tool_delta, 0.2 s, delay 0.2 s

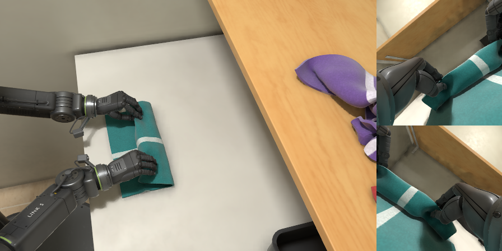R -70 805 471, 67 64 36, 62 -76 20, 6, tips 13 24 104, 18 43 106, 3 42 108, -11 39 103, -23 40 92. L -115 805 619, 76 65 2, -64 76 -14, 1, tips 14 -29 103, 19 -43 106, 2 -43 108, -11 -40 103, -23 -40 92. Base. Camera 851, 3 81 59, 100 -4 0

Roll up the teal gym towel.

R503482485511500500494t505542476i495474485m503484490r502493496l500501500 L504517485489500500499t505462476i495527484m502517490r501502499
